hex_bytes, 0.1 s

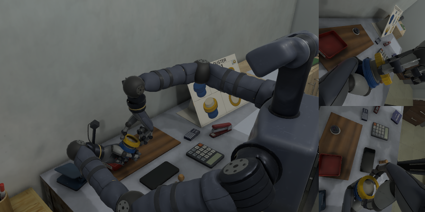R -91 689 940, -47 86 -18, 80 50 32, 61, tips 16 8 125, 24 85 125, 6 84 125, -10 43 56, -22 42 50. L -75 753 918, 95 25 -17, -5 -42 -90, 0, tips 16 -45 121, 24 -57 123, 5 -41 117, -10 -44 56, -22 -42 51. Camera 1678, 1 50 86, 100 -1 0

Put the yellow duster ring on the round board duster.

8037F8828800800800846800800800800800800800800800800800800800800800800800800800800800FFF800800800800800800800800800800800800800800800
